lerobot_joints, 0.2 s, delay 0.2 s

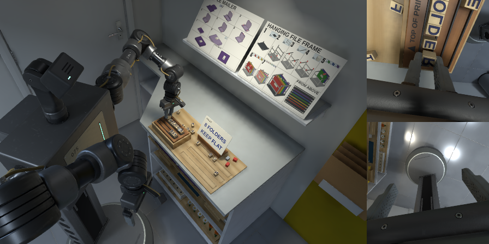R joints 143 16 -115 129 -50 35 -156, 370 -110 434, 0 0 -100, 0 -100 0, 110. L joints 84 103 -116 114 -63 -4 66, 192 579 109, -7 -11 -99, -53 -84 13, 21. Torso joints 815. Camera 597 -426 1223, -20 65 -73, 94 33 3
{"right_j1.pos": 143.4, "right_j2.pos": 15.7, "right_j3.pos": -115.2, "right_j4.pos": 128.8, "right_j5.pos": -50.0, "right_j6.pos": 34.6, "right_j7.pos": -156.1, "right_grip.pos": 100, "left_j1.pos": 84.4, "left_j2.pos": 102.6, "left_j3.pos": -116.4, "left_j4.pos": 113.8, "left_j5.pos": -63.1, "left_j6.pos": -4.3, "left_j7.pos": 65.8, "left_grip.pos": 19, "t1.pos": 815.0}

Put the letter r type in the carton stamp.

{"right_j1.pos": 143.5, "right_j2.pos": 15.8, "right_j3.pos": -115.2, "right_j4.pos": 128.9, "right_j5.pos": -50.0, "right_j6.pos": 34.6, "right_j7.pos": -156.0, "right_grip.pos": 100, "left_j1.pos": 83.1, "left_j2.pos": 100.9, "left_j3.pos": -119.5, "left_j4.pos": 111.9, "left_j5.pos": -58.7, "left_j6.pos": -4.8, "left_j7.pos": 64.9, "left_grip.pos": 15, "t1.pos": 815.0}
